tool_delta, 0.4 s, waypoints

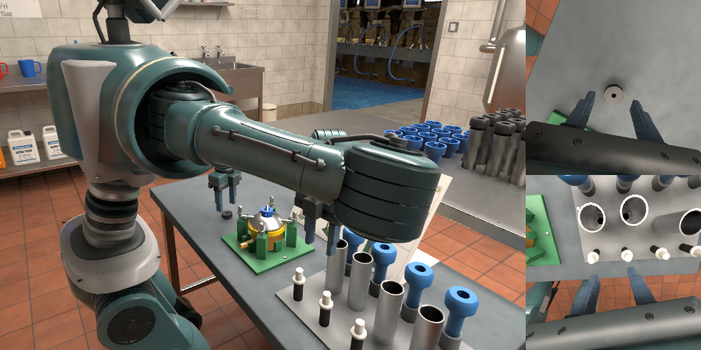R 119 416 606, 0 100 0, 68 0 -73, 44. L -117 555 1028, -1 100 0, 56 0 83, 56. Base. Camera 601, 0 40 92, 100 -1 0

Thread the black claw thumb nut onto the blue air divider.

R500500500 L500501520499499464490 B500500500
